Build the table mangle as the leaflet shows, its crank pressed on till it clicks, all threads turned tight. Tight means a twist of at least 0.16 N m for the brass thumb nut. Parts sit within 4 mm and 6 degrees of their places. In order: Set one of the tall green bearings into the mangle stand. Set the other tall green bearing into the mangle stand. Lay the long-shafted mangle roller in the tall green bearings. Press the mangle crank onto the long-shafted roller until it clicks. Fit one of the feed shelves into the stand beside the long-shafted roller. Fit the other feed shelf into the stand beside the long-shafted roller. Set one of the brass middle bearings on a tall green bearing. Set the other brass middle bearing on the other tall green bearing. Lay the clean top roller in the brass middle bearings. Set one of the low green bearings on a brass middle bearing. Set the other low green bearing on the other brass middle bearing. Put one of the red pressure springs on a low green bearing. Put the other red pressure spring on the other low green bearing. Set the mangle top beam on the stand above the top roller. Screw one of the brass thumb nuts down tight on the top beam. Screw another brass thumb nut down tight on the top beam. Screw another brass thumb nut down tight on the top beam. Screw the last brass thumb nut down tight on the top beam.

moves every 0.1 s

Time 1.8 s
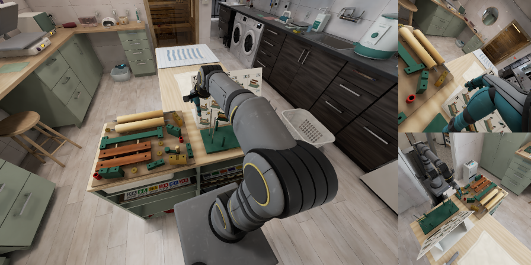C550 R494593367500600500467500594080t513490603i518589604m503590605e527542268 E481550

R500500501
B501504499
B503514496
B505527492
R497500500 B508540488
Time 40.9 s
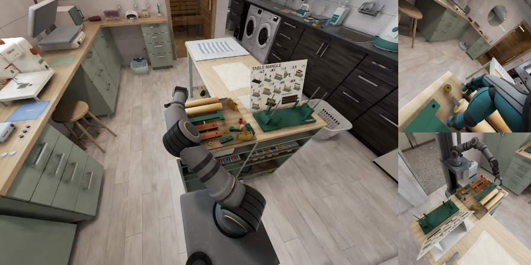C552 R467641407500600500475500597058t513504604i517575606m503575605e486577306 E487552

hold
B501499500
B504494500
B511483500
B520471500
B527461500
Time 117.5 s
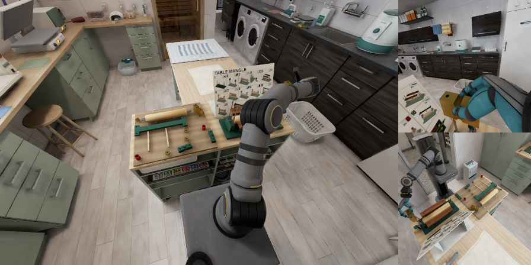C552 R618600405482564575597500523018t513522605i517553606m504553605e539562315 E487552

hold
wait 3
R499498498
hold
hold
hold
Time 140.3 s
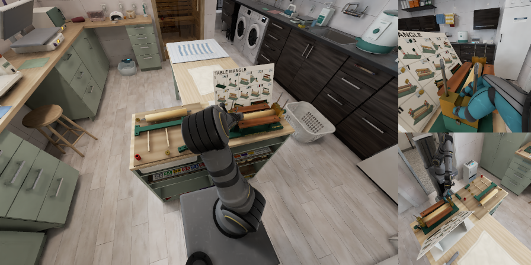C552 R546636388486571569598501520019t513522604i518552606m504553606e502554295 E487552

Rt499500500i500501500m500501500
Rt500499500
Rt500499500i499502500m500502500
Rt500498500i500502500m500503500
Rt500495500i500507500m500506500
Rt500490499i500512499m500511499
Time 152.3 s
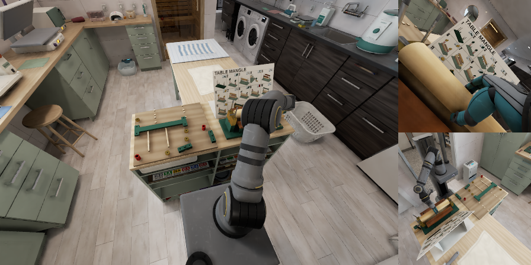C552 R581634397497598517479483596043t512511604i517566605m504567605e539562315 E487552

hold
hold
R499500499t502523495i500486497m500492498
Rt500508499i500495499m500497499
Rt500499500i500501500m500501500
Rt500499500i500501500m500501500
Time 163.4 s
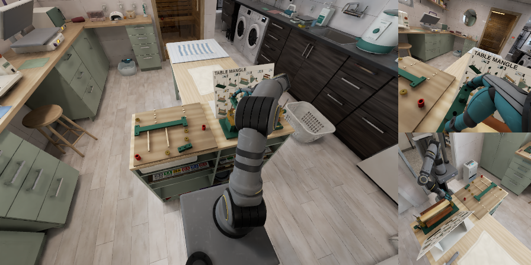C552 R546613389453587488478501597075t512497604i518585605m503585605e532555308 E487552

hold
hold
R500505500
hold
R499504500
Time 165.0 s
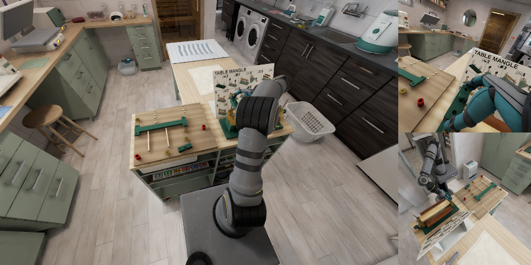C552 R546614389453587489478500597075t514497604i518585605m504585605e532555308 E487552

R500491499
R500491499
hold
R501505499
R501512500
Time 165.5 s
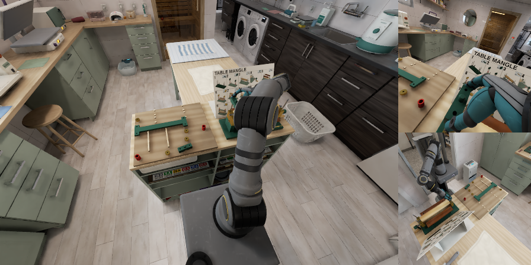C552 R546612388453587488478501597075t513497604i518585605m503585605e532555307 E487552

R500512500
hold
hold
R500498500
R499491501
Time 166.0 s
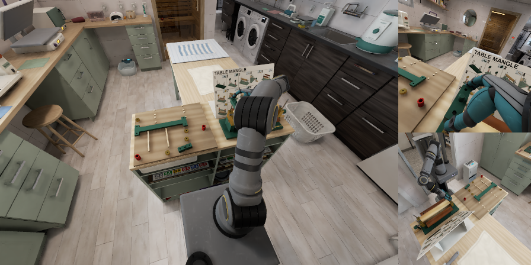C552 R546613389453587488478501597075t514497604i518585605m503585605e532555308 E487552

R499490501
R500494501
R500505500
R500513500
R500512500
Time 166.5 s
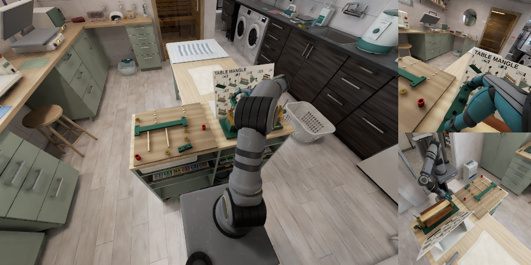C552 R546614389453587488478501597075t513497604i518585605m503585605e532555308 E487552

hold
hold
Rt499522501m501492501
hold
R501501500
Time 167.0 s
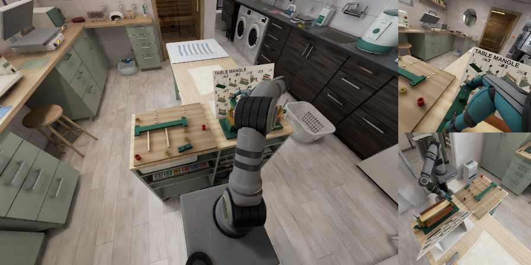C552 R546615389453587488478501597075t512497604i518585605m504585605e532555308 E487552

R501512500
R500523500t502522500
R500530501
R500530501
R500524500
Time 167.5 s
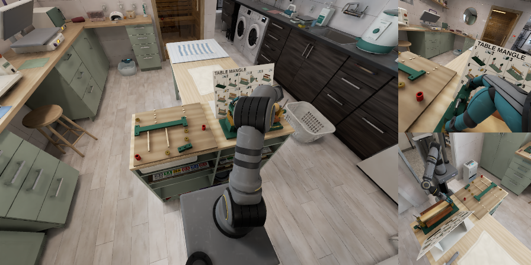C552 R546626389453587488478501597075t512498604i518585605m504585605e532558311 E487552

R500517500
R500509500
hold
hold
hold
Rt501516501i499488502m499493500
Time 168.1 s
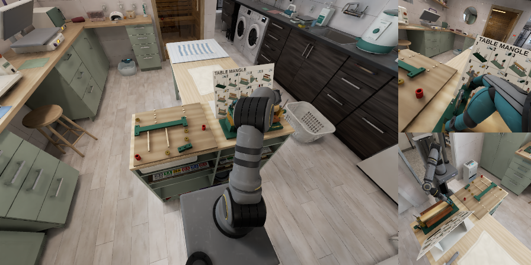C552 R546629389453587488478501597075t512498604i518585605m504585605e533559312 E487552

Rt500505501i500496501m500498500
Rt500499500i500501500m500501500
Rt500499500i500501500m501502500
Rt500499500i500502500m500502500
Rt500499500i500502500m500503500
Rt500494499i500504499m500502500
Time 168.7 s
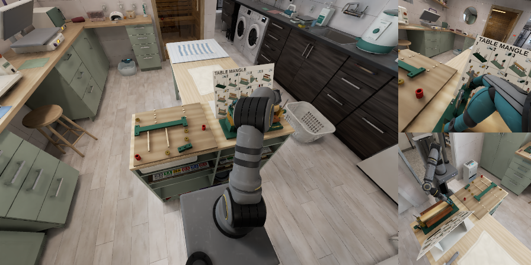C552 R546629389453587488478501597080t512494604i518588604m504588605e533559312 E487552

Ri500502499
Rm500501500
Rt501499500i500499500
hold
hold
R500498500
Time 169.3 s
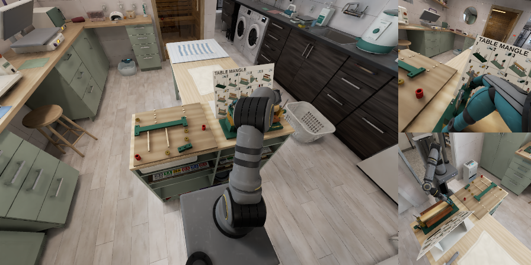C552 R546629389453587488478501597080t513489603i518589604m504590605e533559312 E487552

R500486500
R499472500
R492459501501503498500e490486483
R482455503503506495500
R467466504505513491500
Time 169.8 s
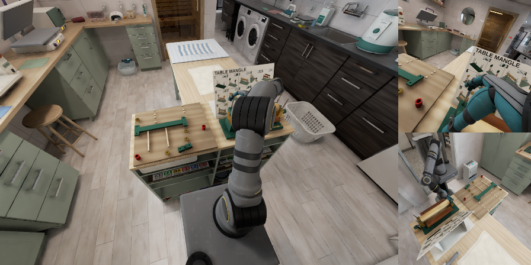C552 R542615390456589492482500598080t513489603i518589604m504590605e530554307 E487552

R456482502507519488500
R449501495506522486500
R447513487503522485500
R454518483498522485500
R461518484493521485500
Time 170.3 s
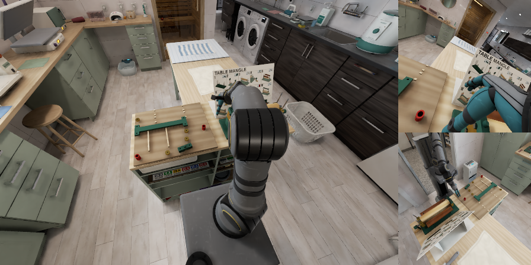C552 R521617386477597507516497599080t513489603i518589604m504590605e522544285 E487552

R465519482490522486500e454506488
R464523478488522485500
R462524474489523484500
R461526471488523484500
R460528470488524484500
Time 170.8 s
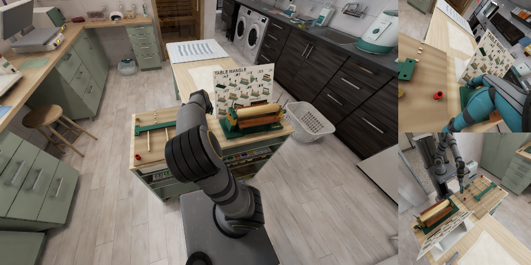C552 R507627376499600495546505589080t513489603i518589604m504590605e496552280 E487552

R461531470487524485500
R461532471487524485500
R462532471487523486500
R462531470487523486500
R464531470487523486500
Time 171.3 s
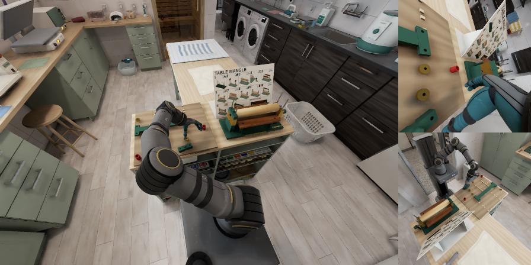C552 R488643360517594470579505561080t513489603i518589604m504590605e475572281 E487552

R468528474488521487500
R473523478490517489500
R483515486493511493500
R491508492496506497500
hold
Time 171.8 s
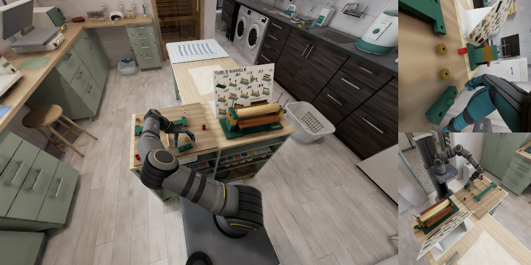C552 R478651351522587455590499543080t513489603i518589604m504590605e471586288 E487552

hold
hold
R501508500499500501500
R501516500
R501522500
R501522500
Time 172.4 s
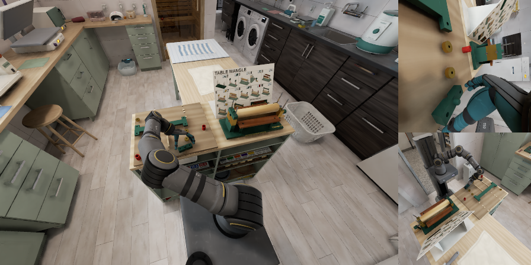C552 R478655351521586454590501543080t513489603i518589604m504590605e470588289 E487552

R501515500
hold
R501501501
hold
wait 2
Rt500503501i500493502m500497500
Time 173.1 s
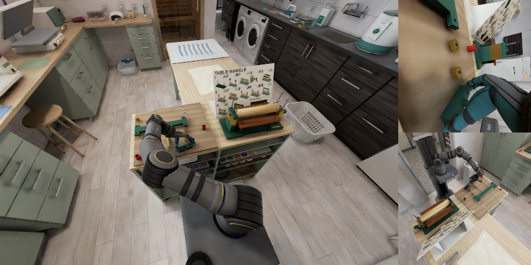C552 R478659351521587455590501543080t513489603i518589604m504590605e470590289 E487552

Rt500505502i500490502m500495500
Ri500491501
Rt499500500i500499500m500495500
Rm500495500
Rm500495500
Rt500501500i500497501m499500500
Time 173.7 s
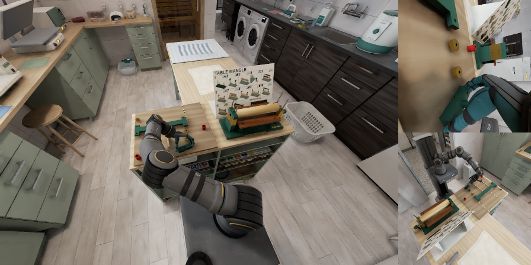C552 R478659351521587455590501543080t513490603i518584605m504582605e470590289 E487552

Rt500509502i500492501m500499500
Rt500517503i499488501m500496500
Rt500521504i499486501m500493500
hold
Rt501522504i500484501m500490500
Rt502522503
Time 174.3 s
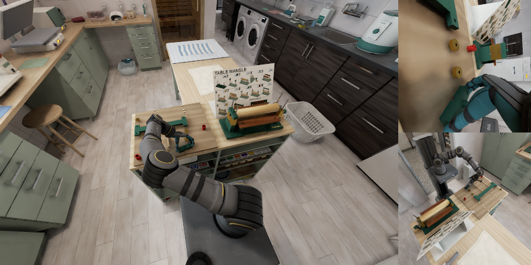C552 R478659351521587454590501543077t512492604i518581605m503582605e470590289 E487552

Rm500491500
hold
hold
R503487501
R508473503
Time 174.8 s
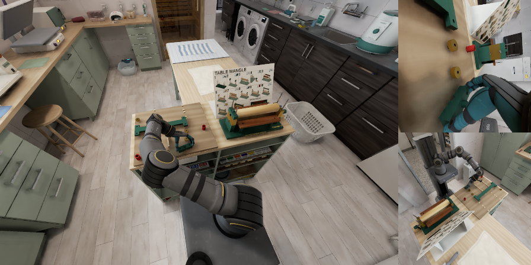C552 R479657351521587454590501543076t513492604i518581605m504581605e470589289 E487552

R520464508500495500500e504481493
R532462513500490500500
R540463516500486500500
R545462517500485500500
R546463518500485500500
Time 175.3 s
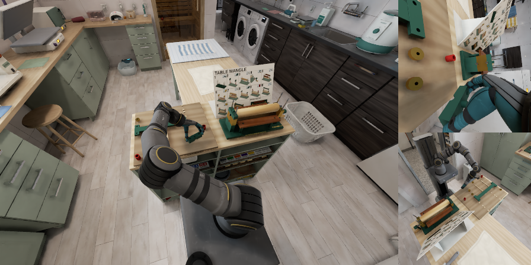C552 R494640357528587459582501558076t513492604i518581605m504581605e473578285 E487552

R547462518500486499500
R547462518500486499500
R547462518500485499500
R546463518500485500500e518476497
R547463518500485500500
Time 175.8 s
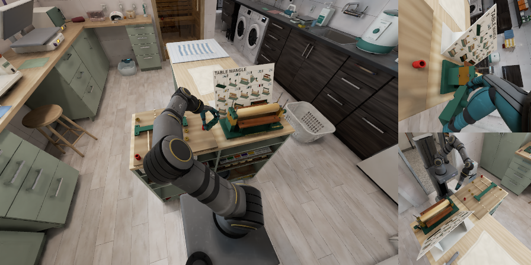C552 R513624365536587465568501573076t513492604i518581605m504581605e481565284 E487552

R547463518500486500500
R547462518500486500500
R547463518500486499500
R548464518500485499500t499521503
R550469519501484500500
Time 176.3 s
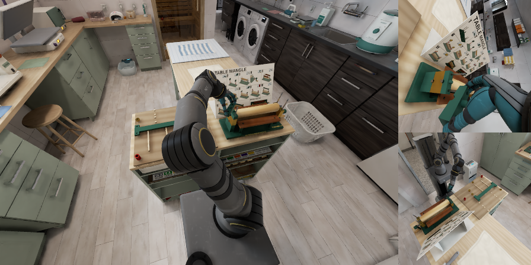C552 R537606374544586475547501588076t513492604i518581605m504581605e493555285 E487552

R552473520501484500500
R554480521500485500500
R556486522500485500500
R557492523501485500500
R558497522501485500500
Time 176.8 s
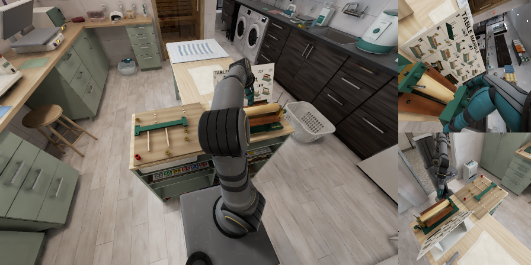C552 R562599385548587487524501597076t513492604i518581605m504581605e510548290 E487552

R558501522501485500500
R558503522500486500500
R558504523500486500500
R558505523501485500500
R558505523501485500500
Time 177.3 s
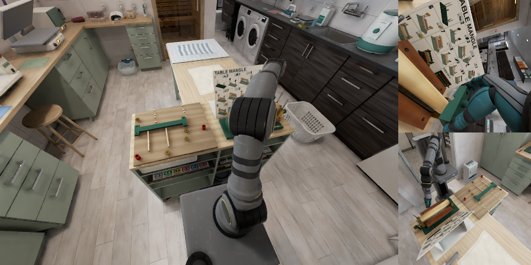C552 R589600395550586498502501600076t513492604i518581605m504581605e527550301 E487552

R558505523501485500500
R557506523500485501500
R555507522500486501500
R546509518501488501500
R534511514501491501500
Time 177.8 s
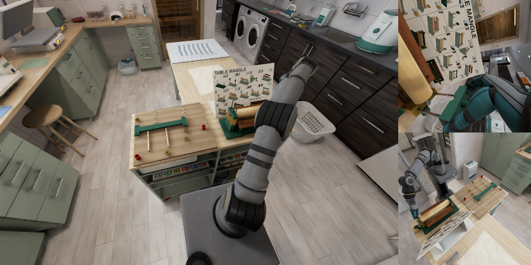C552 R613602404550586509481501598076t513492604i518581605m504581605e548563312 E487552

R518511508501494501500
R507508504
R501504501
hold
hold
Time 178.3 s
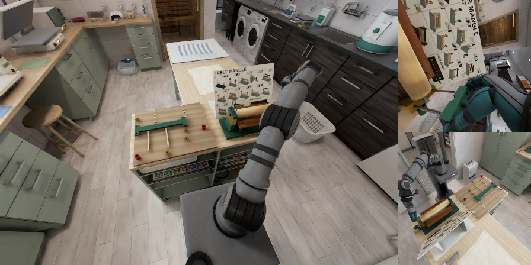C552 R617605406549587511477500597076t513492604i518581605m504581605e554568314 E487552

R499500500
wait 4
R499499500
hold
hold
R499500500
hold
hold
hold
R500500500
R500502500499501499500
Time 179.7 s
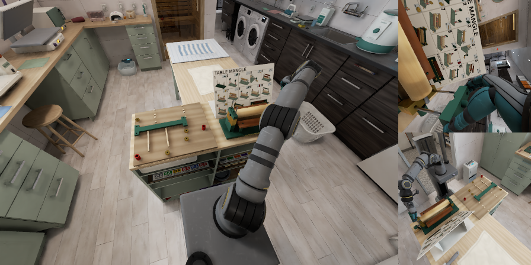C552 R616605406549587511477500597076t513492604i518581605m504581605e554568314 E487552

R500504500
R499505501
R500505501
R500505501499500499500
R500505500
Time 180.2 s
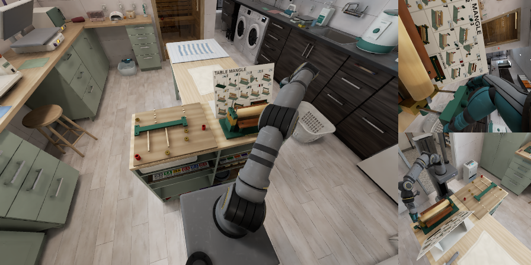C552 R617608406550586509478502598076t513492604i518581605m504581605e553568315 E487552

R499505500
R499505500
R499504500t501520503
R500503500
hold
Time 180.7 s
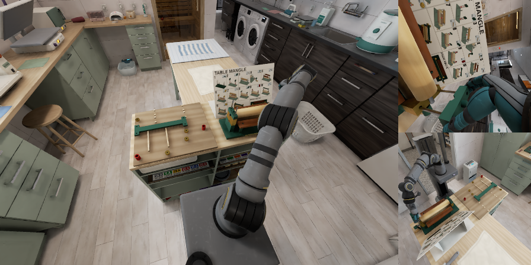C552 R616610406550586509478502598076t513492604i518581605m504581605e553568315 E487552

R500500500
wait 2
R500508500
R500515500
R500514500
hold
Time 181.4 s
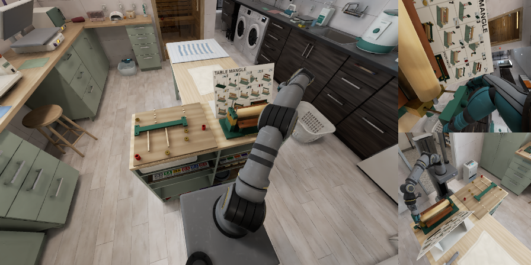C552 R617614406550586509478502598076t513492604i518581605m504581605e553568315 E487552

hold
hold
R499512500
R499524500
R500531500
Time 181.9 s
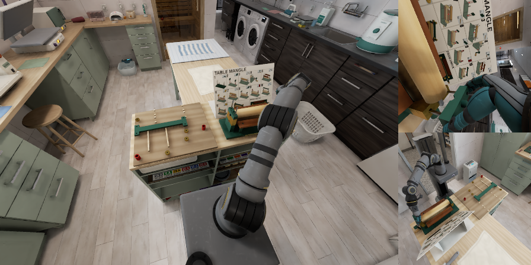C552 R616620406550586509478502598076t513492604i518581605m504581605e553569315 E487552

R500529500
R500524500t499520503i500484501e499504504
R499518500
hold
R500503499
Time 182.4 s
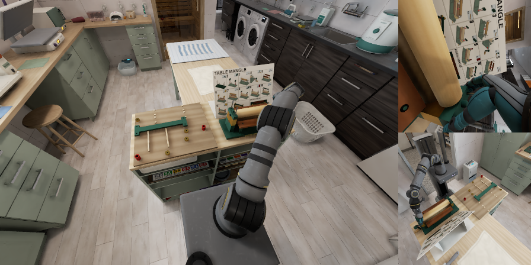C552 R616629406550586509478502598076t513492604i518581605m504581605e554571317 E487552

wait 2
R500501500t500515503i499488501m500494500
Rt500505501i500496500m500498500
Rt500499500i500501500m500501500
Rm500502500
R500500500t500499499i500502500m500502500
Rt500499499i500502500m500502500
Rt501498499i500504500m500506500
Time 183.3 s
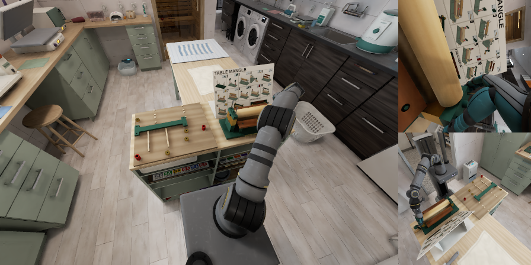C552 R617629406550586509478502598080t512490603i518584605m504584605e554571317 E487552

Rt500499500i500506499
hold
Rm500502500
hold
Rt500501500
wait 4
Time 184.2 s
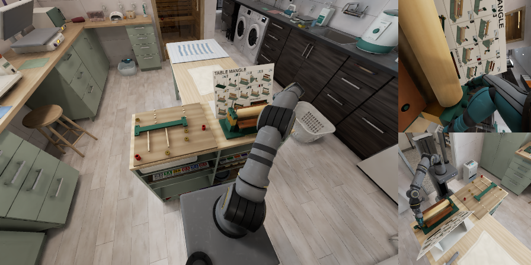C552 R617629406550586509478502598080t512489603i518590604m503590605e554571317 E487552

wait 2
R499498500
R495491499
R490483498
R487478498
R487478498
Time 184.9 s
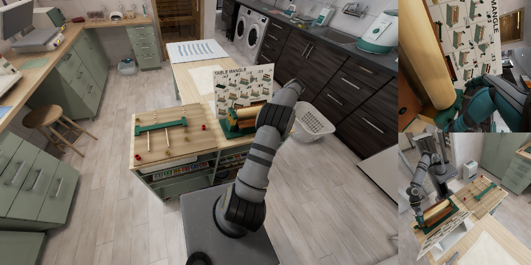C552 R613624405550586509478502598080t512490603i518590604m503590605e551567315 E487552

R491485499
R496492499
hold
hold
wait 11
R491488499500499502500t500511502i500490502m500495500
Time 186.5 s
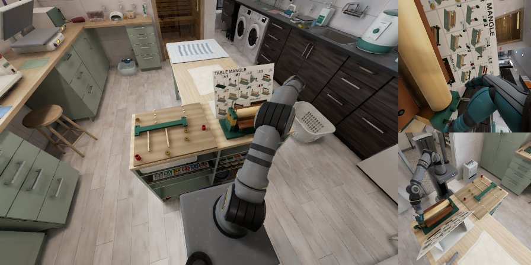C552 R612621405550586509478502598080t512490603i518590604m503590605e549565314 E487552

R481477497500497504500t500516502i500485502m500490500
R463470493500494506500t500517501i500485501m500489500
R447473490499492508500t500512500i500489500m500489500
R435481488498491509500t500510500i500490500m500488500
R429489488497490510500i500496500m500488500
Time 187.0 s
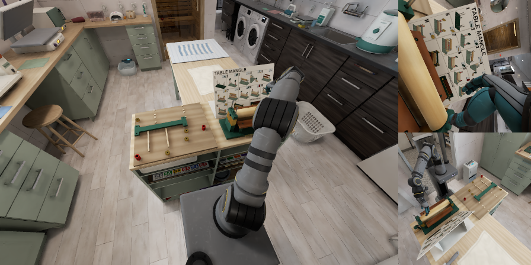C552 R594610402541590513469500595052t512508604i518571606m504575605e543556307 E487552

R427496488497490510500i500496500m500495500
R427498487497490510500i500497500m500495500
R427499487497491509500t501508499i500494499m500498499
R427500487496491509500t500501500i500498500m500498500
R427502488496491509500t501509499i500493499m500496499
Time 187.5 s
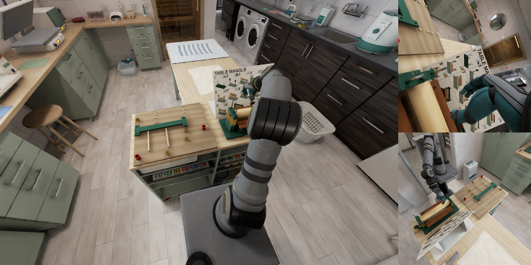C552 R560609396525596514455499589037t513516604i518564605m504567605e535548296 E487552

R428506488496490510500t500497500i500501500m500499500
R431515489496490509500
R434525489495490509500
R440537490494491507500
R445547491494492507500
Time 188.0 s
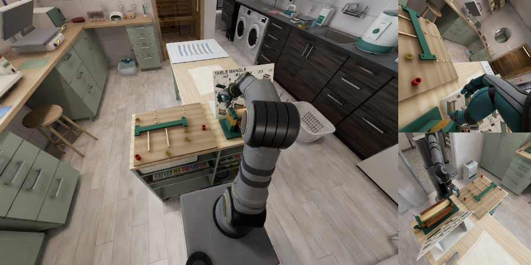C552 R531616391512599510444498583039t513514604i518565605m504565605e531546293 E487552

R451554493494492506500
R456557494494492506500e494514526
R463552494494492505500
R470546495495493504500
R480538497497496503500
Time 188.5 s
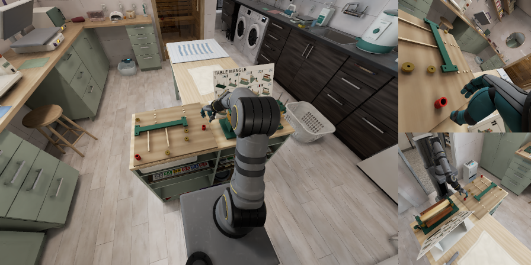C552 R508642387502600501433501574039t513513604i518565605m504566605e528552304 E487552

R489533499
R496523500
R500513500
R500504500
hold
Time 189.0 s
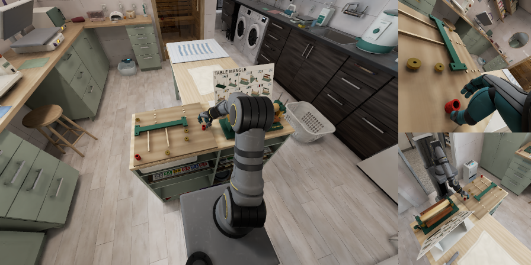C552 R505652387500600500432500573039t513513604i518565605m504566605e529556309 E487552

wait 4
R502500500
hold
hold
hold
R500506501t500503500i500498500m500498500
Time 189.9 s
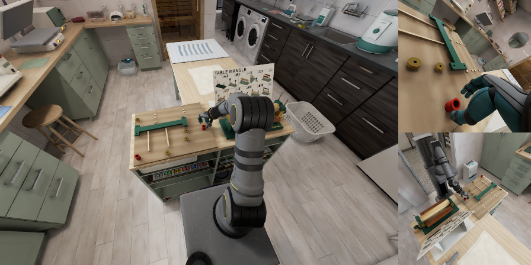C552 R505652387500600500432500573039t513513604i518565605m504566605e529556309 E487552

R501512501501499500500t500505500i500496500m500495500
R501516501i500496500
R501515500t500504500i500495500m500496500
R500510500t500504500i500496500m500496500
R500504500i500496500m500496500
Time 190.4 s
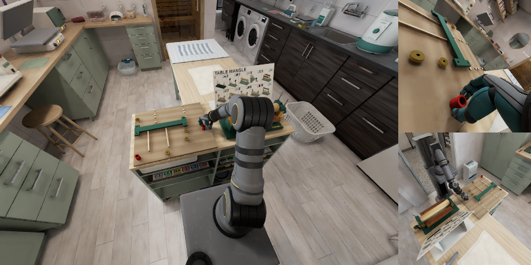C552 R505658387500600501431500573028t513519604i518559605m504560605e531558312 E487552

Rt500504500i500496500m500496500
Rt500504500i500496500m500496500
Rt500504500i500496500m500496500
Rt500504500i500496500m500496500
Rt500499500i500501500m500496500
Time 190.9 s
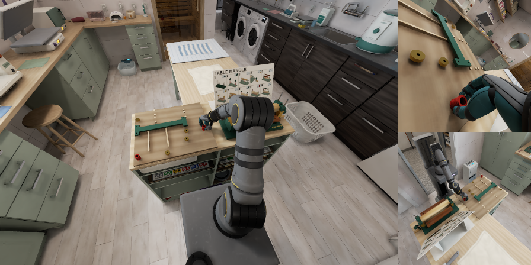C552 R505658387500600501431500573019t513523605i518555605m504554605e531558312 E487552

Ri500501500m500496500
Rm500498500
Rt500507498i500495499m500500499
Rt500513497i500492498m500499499
R501498500t500509498i500495499m500500499
